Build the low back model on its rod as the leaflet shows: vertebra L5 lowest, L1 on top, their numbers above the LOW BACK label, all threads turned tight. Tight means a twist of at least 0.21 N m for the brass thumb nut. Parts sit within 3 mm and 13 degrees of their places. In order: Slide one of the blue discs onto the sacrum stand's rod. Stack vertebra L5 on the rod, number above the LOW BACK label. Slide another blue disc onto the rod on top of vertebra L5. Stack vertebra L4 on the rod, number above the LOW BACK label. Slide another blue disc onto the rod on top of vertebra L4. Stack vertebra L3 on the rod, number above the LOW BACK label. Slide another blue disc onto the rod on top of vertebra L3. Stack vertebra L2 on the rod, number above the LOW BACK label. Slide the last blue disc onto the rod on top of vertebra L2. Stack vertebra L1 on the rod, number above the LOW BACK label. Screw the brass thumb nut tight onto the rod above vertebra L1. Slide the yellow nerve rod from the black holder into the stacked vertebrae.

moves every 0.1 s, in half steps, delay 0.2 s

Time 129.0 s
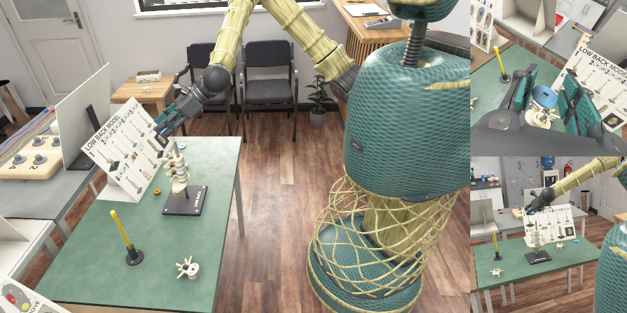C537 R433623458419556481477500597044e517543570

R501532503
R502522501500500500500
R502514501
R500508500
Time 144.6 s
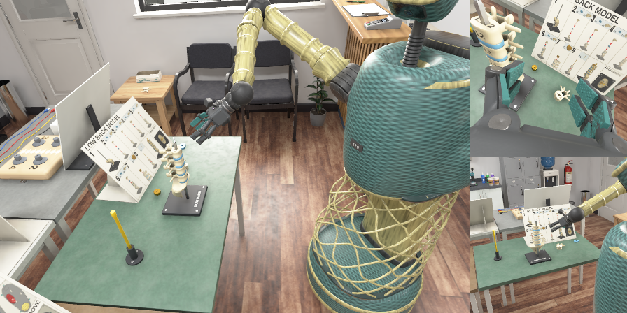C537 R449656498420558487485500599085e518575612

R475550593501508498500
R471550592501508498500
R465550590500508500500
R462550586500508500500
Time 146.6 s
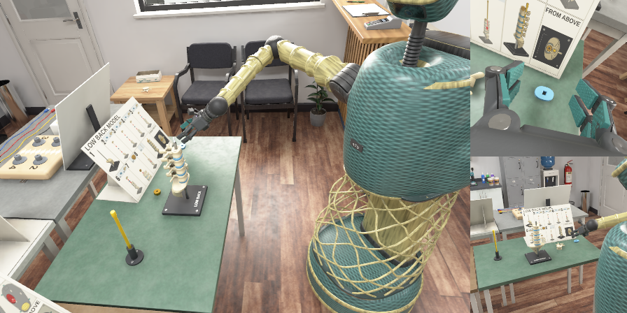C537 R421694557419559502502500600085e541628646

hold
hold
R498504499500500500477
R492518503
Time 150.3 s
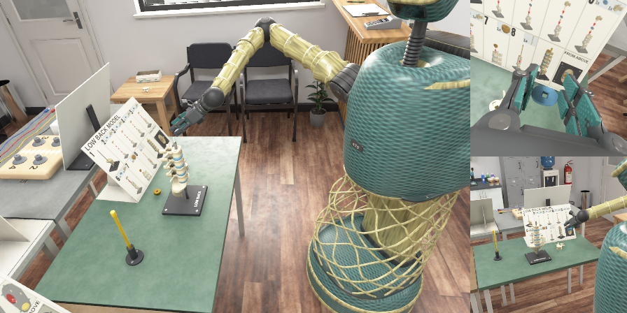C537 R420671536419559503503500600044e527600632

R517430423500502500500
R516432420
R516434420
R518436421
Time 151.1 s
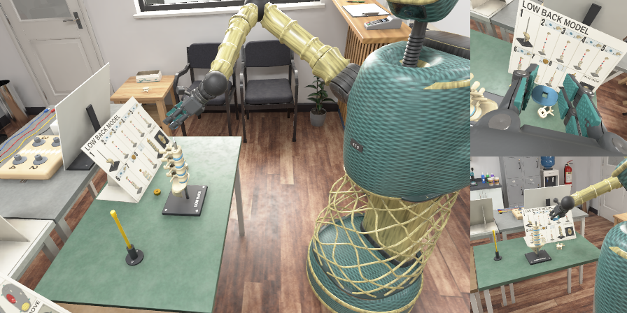C537 R427642501419559503504500600044e516570605

R521446414
R519452411500502500500
R519458407
R520470409
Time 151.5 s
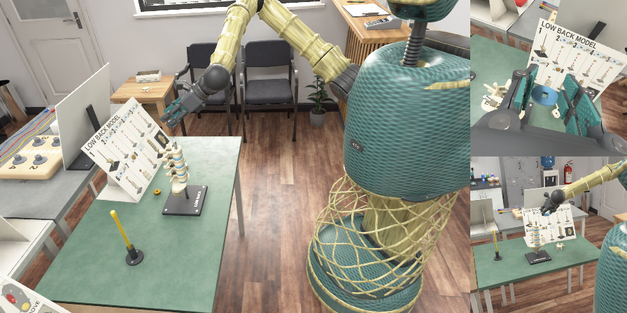C537 R431629482419559504504500600044e514557588

R514502435
R507534466
R502538488
R501526496
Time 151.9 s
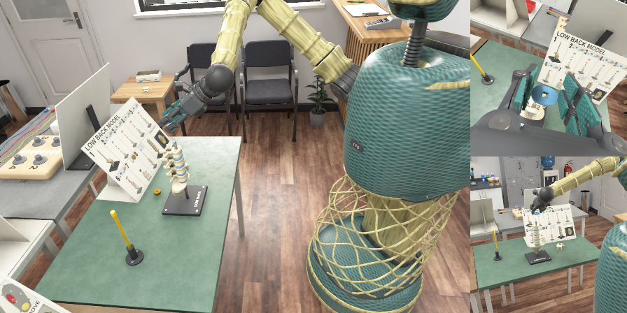C537 R435624464420559505506499600044e511549571

R503518499
R502514501
R500508500
hold
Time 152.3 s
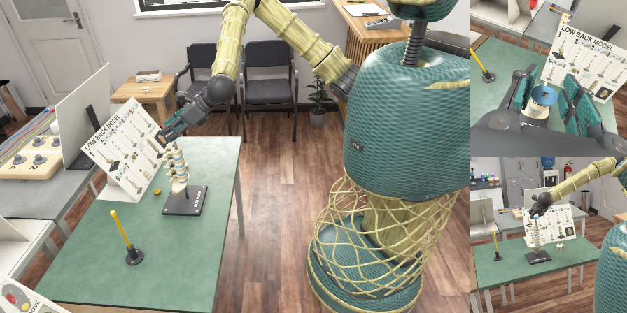C537 R435631462419559504505500600044e508551568

hold
R502510501
R499524502
R500540500
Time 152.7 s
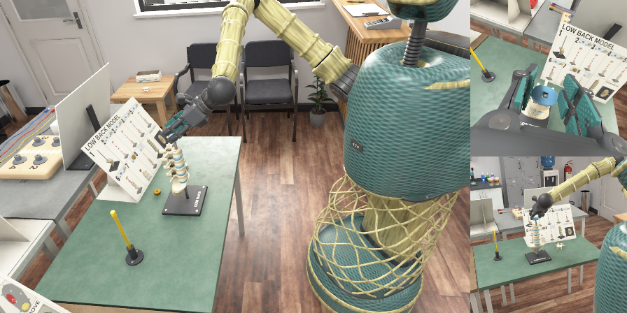C537 R435632462419559504505500600044e508552568

R501548498
R500538500
R500520500500498500500
R502508501
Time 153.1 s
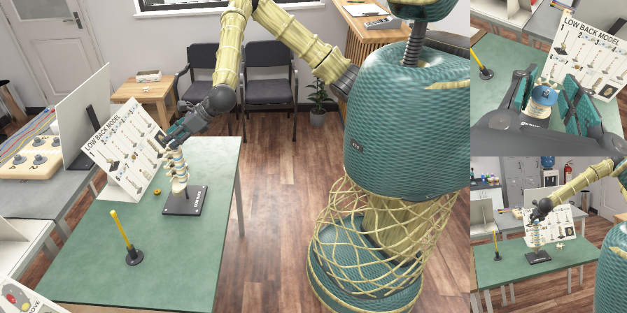C537 R435640462419559504505500600044e505554566

hold
hold
R500500500500500500500
hold
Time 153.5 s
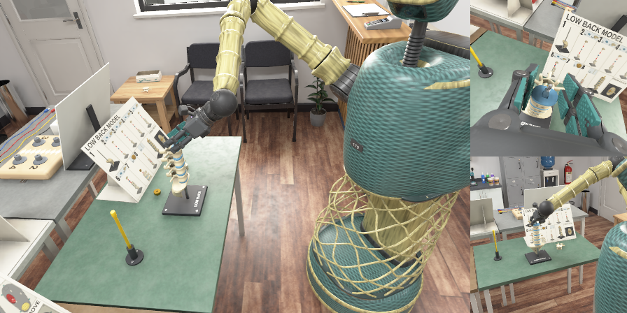C537 R436642462419559503504500600044e504555566

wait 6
R500500500500500500517
hold
hold
hold
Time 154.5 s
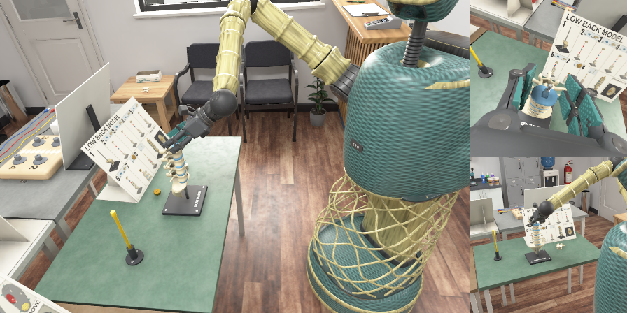C537 R435642463419559503504500600059e504555566

hold
R518488498
R544470498500500500539
R563464509500502500500
R568474529
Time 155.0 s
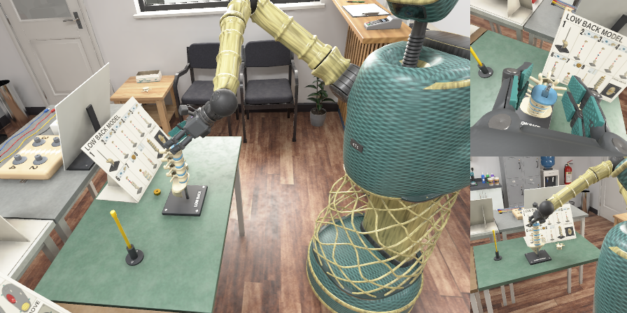C537 R437642462419559503504500600061e505555567

R553502552503506499500
R529534575501512498500
R507556582500516500500
R497568580500520500500
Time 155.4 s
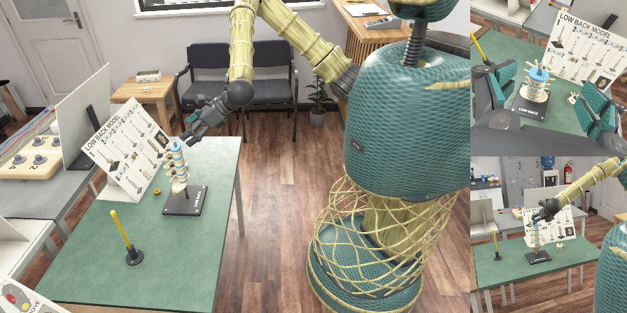C537 R450637469419559505506500600100e511551573

R487574572501524498500
R479576565503528499500
R471580558503530499500
R465582551500532500500
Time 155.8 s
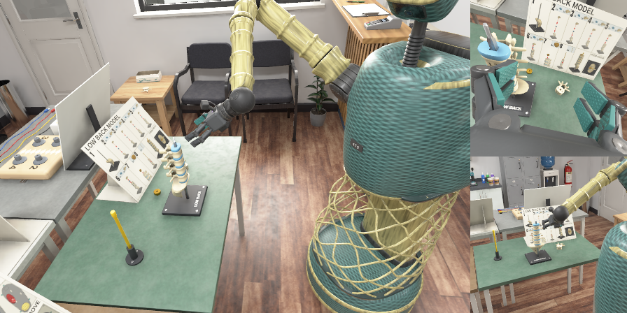C537 R450651486421559516520501598100e509558581

R460582547500532500500
R458584542502532501500
R454584536502534501500
R451582533500534500500
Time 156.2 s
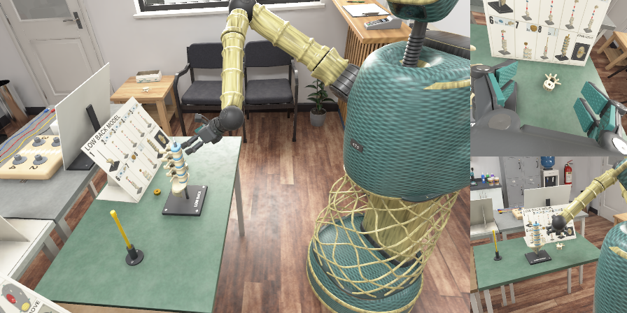C537 R442669498427560534543500590100e500567576

R456576530500526500500
R464568527500516500500
R478546517500508500500
R491518507
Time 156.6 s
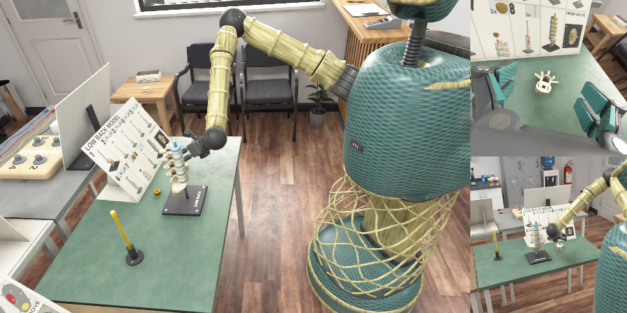C537 R432687506438559551563500577100e491578568

R500500500
hold
R501500498500498500460
R495512502500502500460
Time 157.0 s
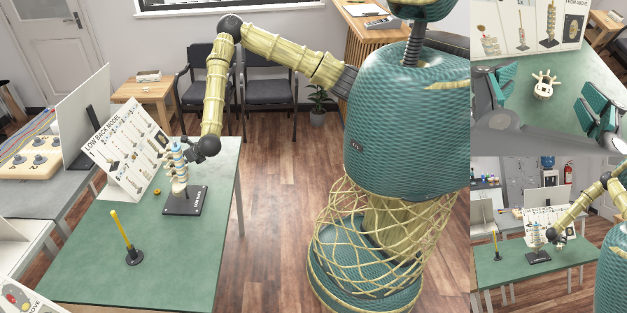C537 R429694508440559553566500575100e488582566

R487530510500506500462
R484542513500508500500
R484544513
R487538510500502500500
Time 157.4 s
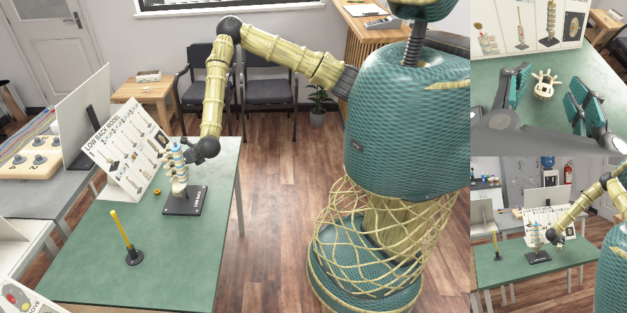C537 R428695509440559554567500574065e487584565

R490532509
R495520507
R499508502
hold
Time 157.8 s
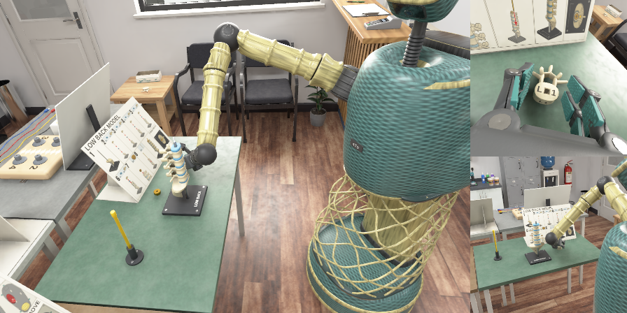C537 R424706512442559556570500572059e484590564

R501498498500500500469
hold
hold
hold
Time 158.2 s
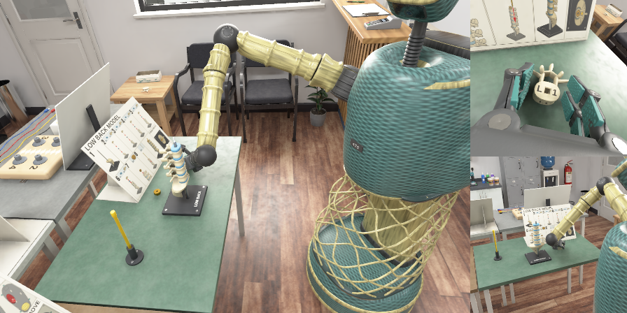C537 R424707512442559556569500572054e484590564

hold
hold
R500470500
R503440499
R509418493500498500500
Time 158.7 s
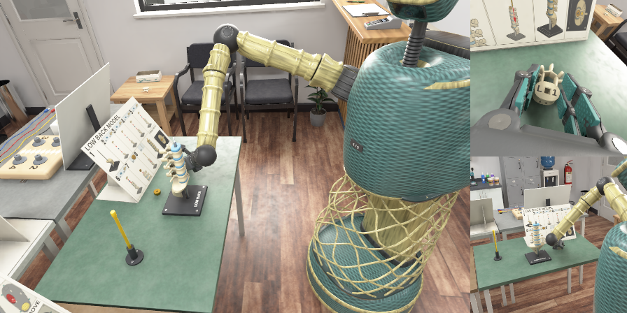C537 R424707512442559556569500572040e484590564

R516408487500494500500
R523402479500492500500
R532402474500488500500
R535402466500486500500
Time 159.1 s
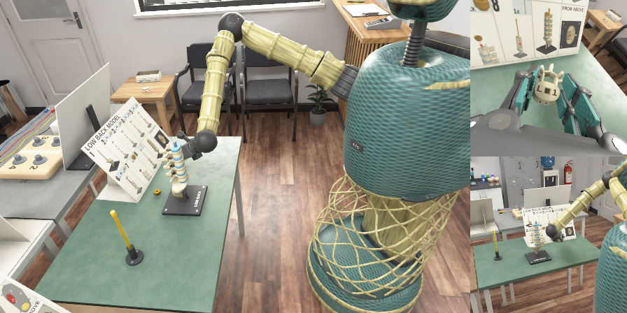C537 R426688510440560554567500574040e490581569

R533402464502484501500
R530404460502484501500
R529404458500482500500
R527404453500482500500
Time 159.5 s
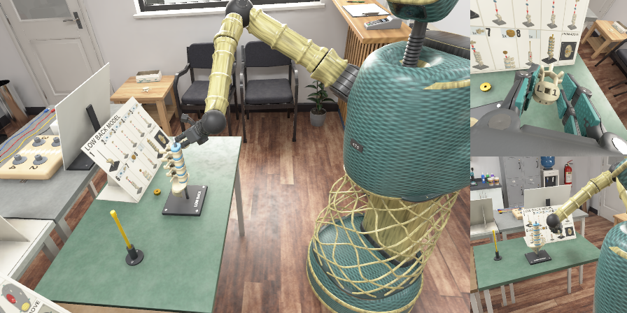C537 R434666503434559546558500582040e498568574

R524406449500480500500
R520408443500478500500
R514412437500476500500
R506418429500474500500
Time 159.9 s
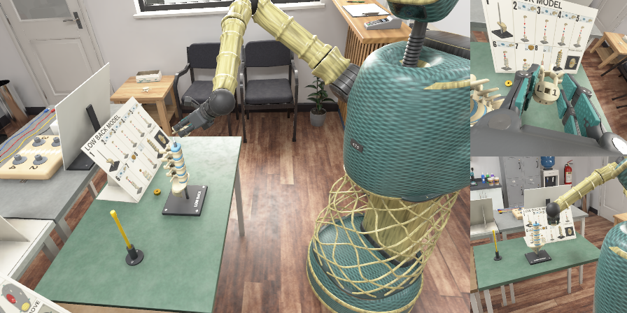C537 R439645492428559536545500589040e506558576

R498424422500472500500
R486436413500470500500
R479456410498470499500
R476494429498476499500
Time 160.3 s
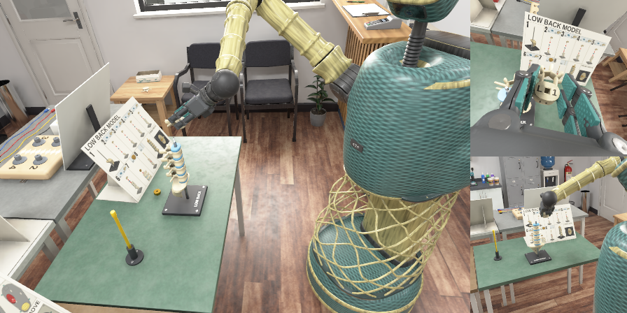C537 R440627476422559521526499597040e511551574

R481524454499482502500
R489534479499490502500
R498530495
R500522500
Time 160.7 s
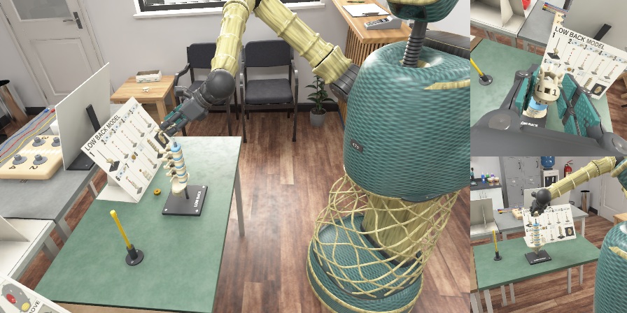C537 R436626463420560510511499599040e509550568

R500516500
R500510500
hold
hold
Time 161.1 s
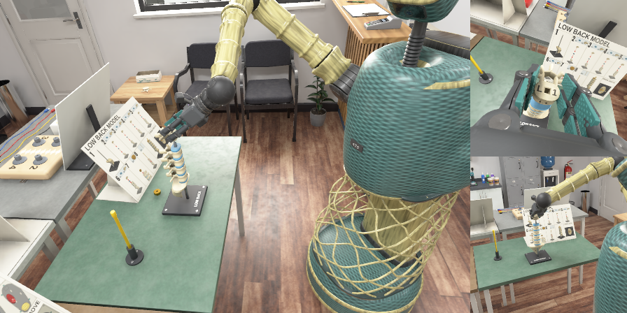C537 R435631462420560508510500600040e507552567

R502520501
R503538499
R501540498
R501528498
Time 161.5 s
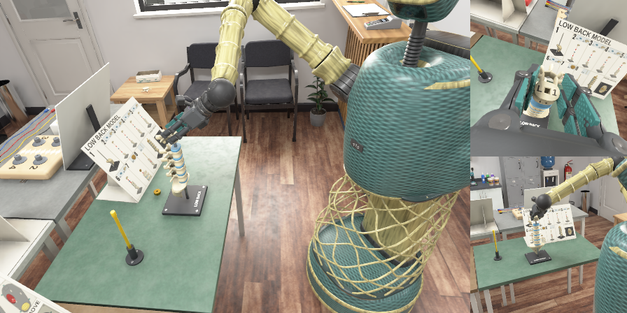C537 R436635462420560508510500599040e506553566

R500514500
R500504500
hold
hold
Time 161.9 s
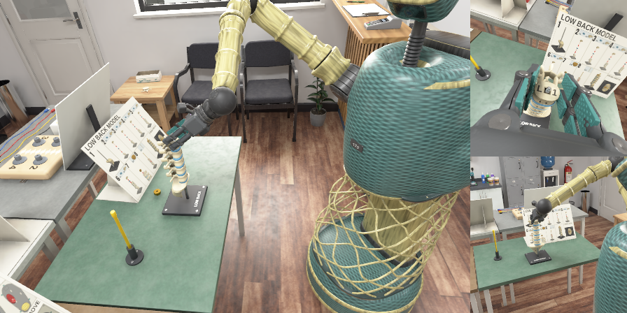C537 R436640462420559508510500600040e504555565

R500500500
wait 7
R500500500500500500517
hold
hold
hold
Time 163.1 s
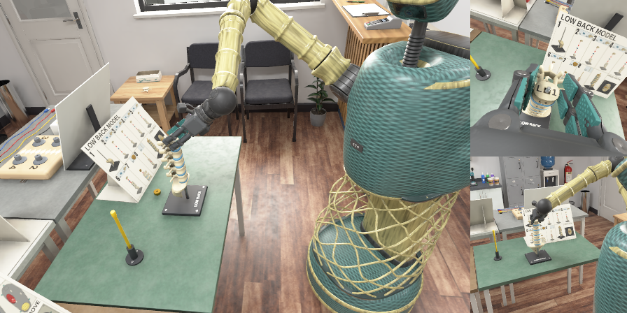C537 R436640462420560508510500600051e504555565

R507494498
R532478495
R554464499501498498523
R554462521500490494500
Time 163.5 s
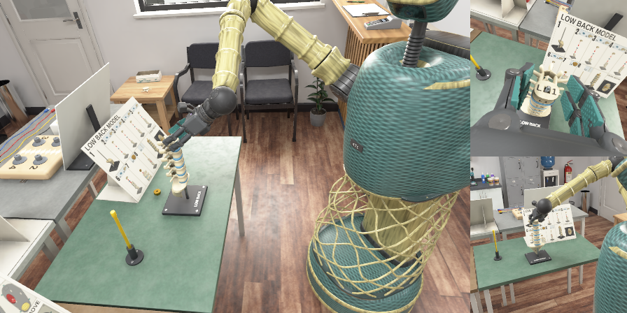C537 R437639462420560508510500600057e504555565

R534472545499480487500
R505494564498472482500
R483508571501468481500
R478512569502466479500
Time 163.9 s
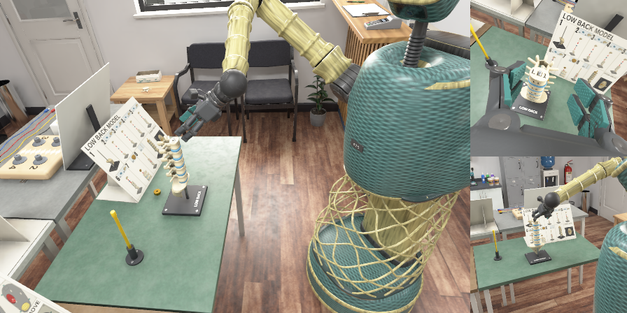C537 R446632468424565499499500600080e511553577

R477510564503466480500
R477512564505468482500
R476514557505468482500
R475514553505468481500
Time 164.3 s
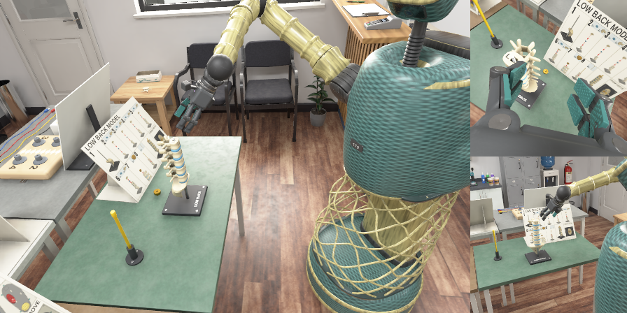C537 R441634484436575483474499596080e517566602

R475514548507468481500
R473514541508468484500
R474516535510468485500
R473518530512468485500
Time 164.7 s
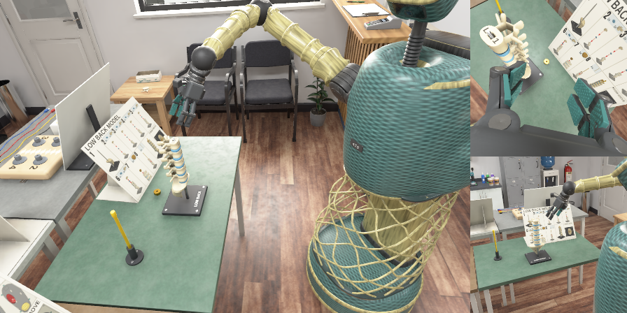C537 R436638496453584473451500587080e521578616

R472518523512468485500
R470520516514468486500
R469522509514468486500
R465522502515468489500
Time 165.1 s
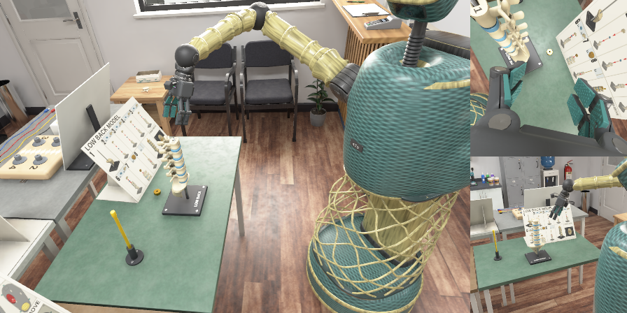C537 R430642502470591471431500572080e518583617

R464524493514468491500
R463526484516468491500
R463528475516468491500
R461528463518468492500
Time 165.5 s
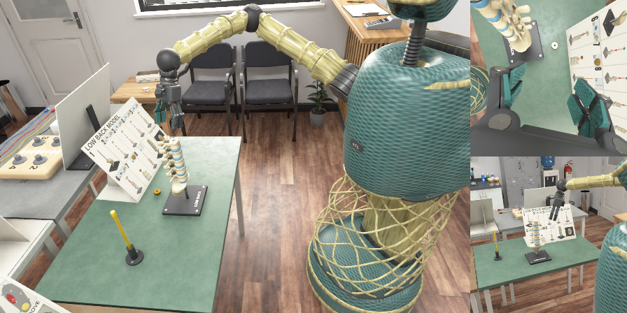C537 R422647502485596476415500553080e511582608

R459532452517468494500
R455534438517468496500
R453538426519470496500
R454540418518472498500
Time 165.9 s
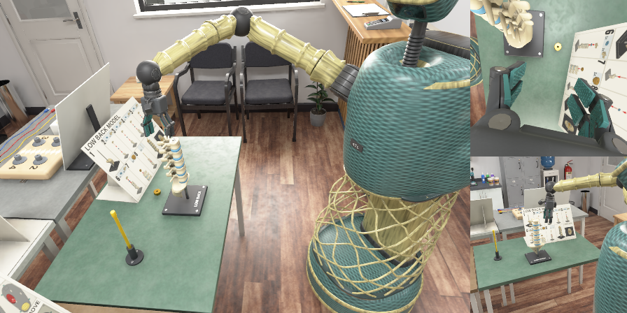C537 R412654493497599487405501530080e499581590

R460550420515476499500
R473572442510484502500
R484592468506490502500
R491604490
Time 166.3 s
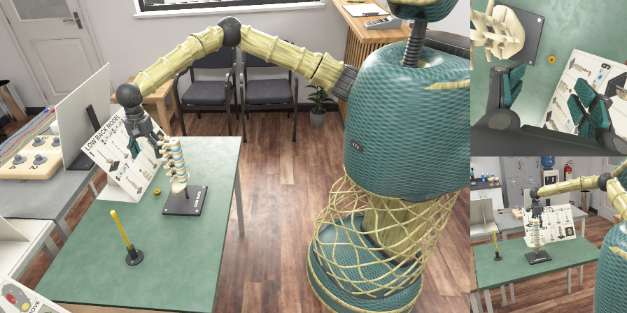C537 R403665477501600499401501510080e487584564

R499604497
R502596501
R501576503
R502542501
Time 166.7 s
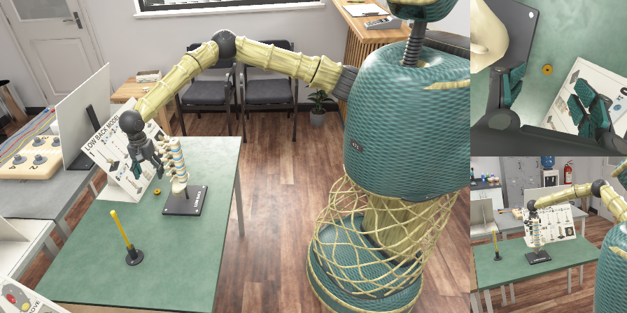C537 R401688474501600501400501507080e481593556

hold
hold
hold
R501518503500500500464
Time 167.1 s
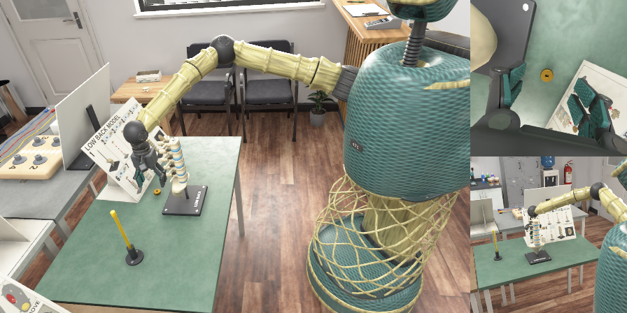C537 R401696474500600500400500507080e480598556

R502538507
R504546506
R503542503
R502536501
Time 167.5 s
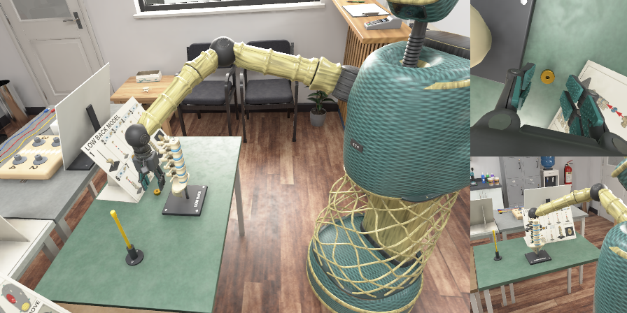C537 R401701475500600500400500507046e479600556

R500528500
R500514500
hold
hold
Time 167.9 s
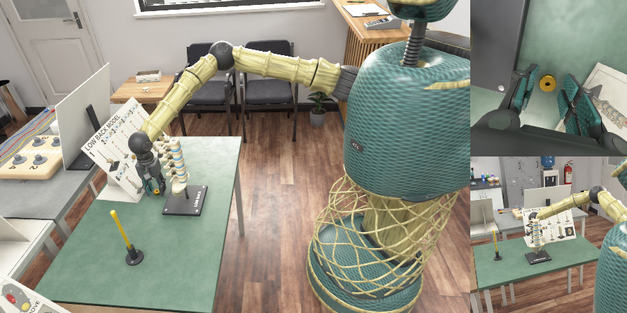C537 R401709475500600500400500507044e478604555

R501498498500500500469
hold
hold
hold
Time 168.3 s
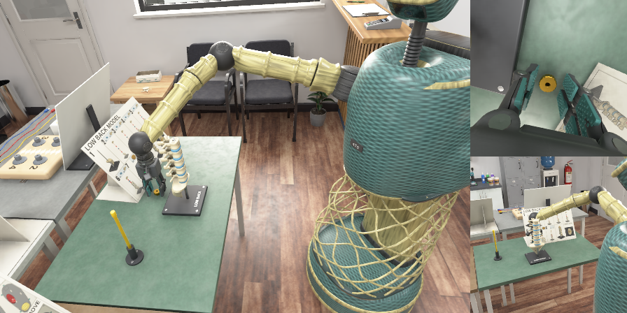C537 R401709475500600500400500507038e478604555

hold
hold
R503470499
R501440498
R497418490500496500500
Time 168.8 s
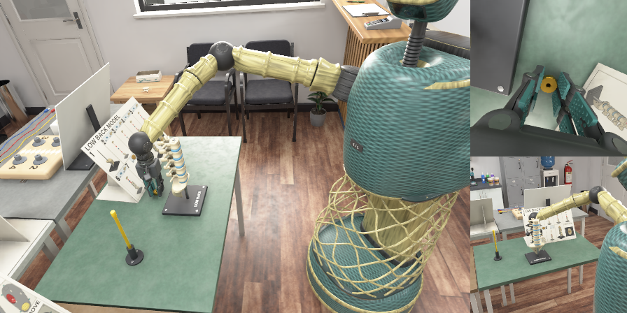C537 R402708475500600500400500507025e478604555

R495412479500492500500
R490410466500484500500
R487408456500478500500
R487406450500474500500
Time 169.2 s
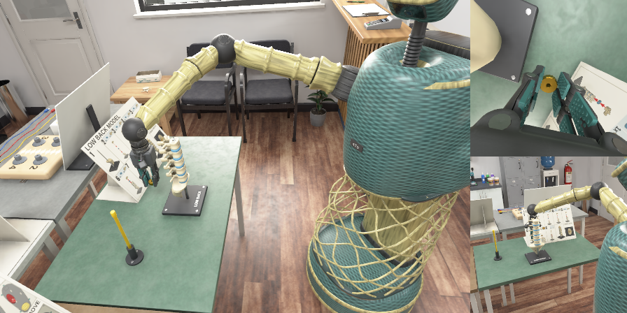C537 R400690472500600500400500503025e480597556

R490406449500470500500
R493408452500466500500
R497412458500464500500
R501418464500464500500
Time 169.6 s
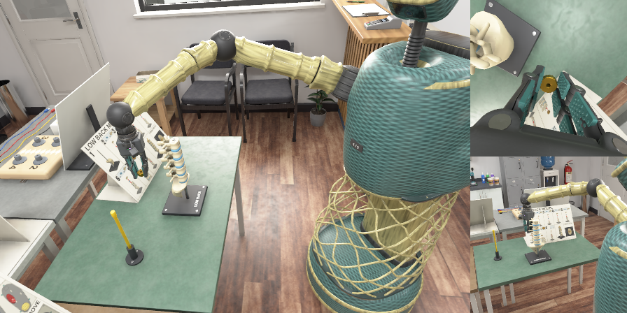C537 R398670462500600500402500481025e480592548

R506424468500464500500
R509432476500464500500
R512440481500464500500e509474487
R516446487500464500500
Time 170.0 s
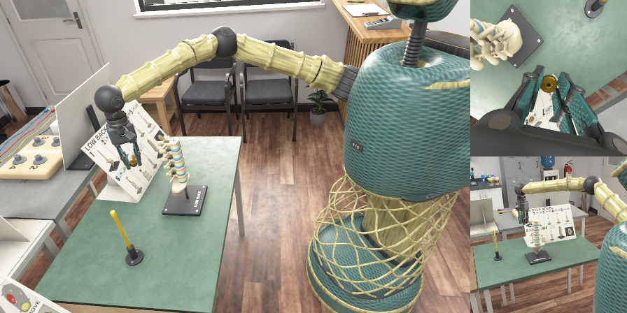C537 R398652454500600500411500455025e482587541

R519450490499464502500
R521456495500464500500
R522460498500464500500
R525464501500466500500
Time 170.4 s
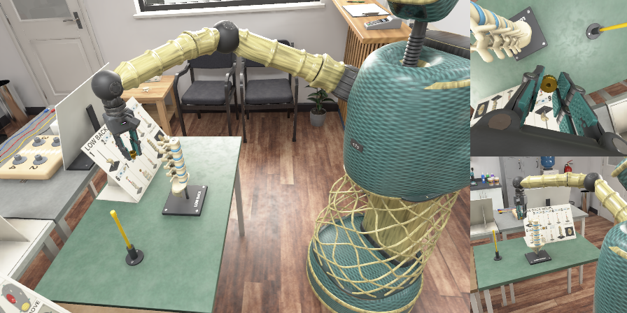C537 R402640451500600500427500431025e483582540

R528468504500464500500
R529472507501464498500
R531476510501464498500
R534480513500464500500
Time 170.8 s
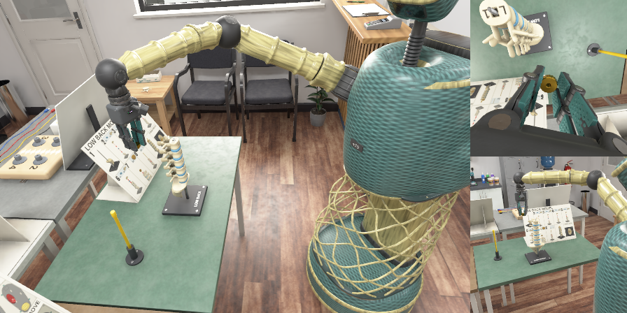C537 R407633452499600500449500414025e485579544

R535482516500464500500
R536484518501464498500
R538488519499464497500
R539492521498464499500
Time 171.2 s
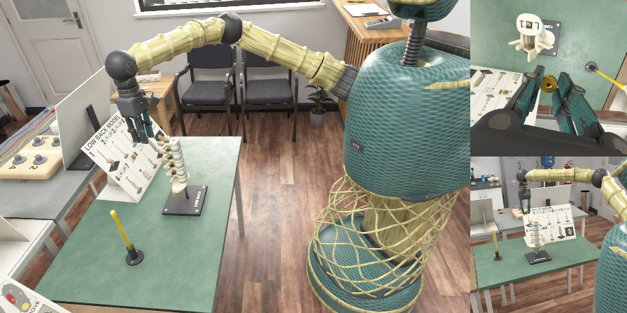C537 R415629455499600500475500403025e487577551

R540494524500466500500
R539502521501470498500
R537510516501476498500
R522508509501486498500
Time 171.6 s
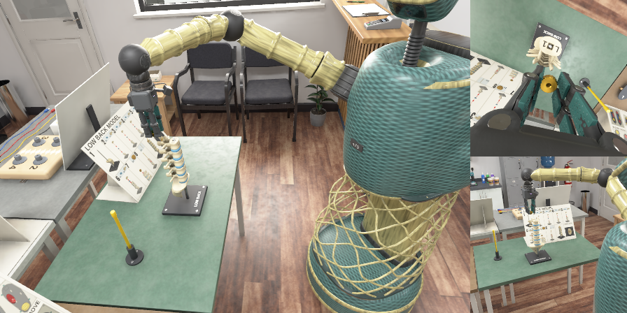C537 R423627460499600500501500400025e489577560

R507502503
hold
hold
R527500502
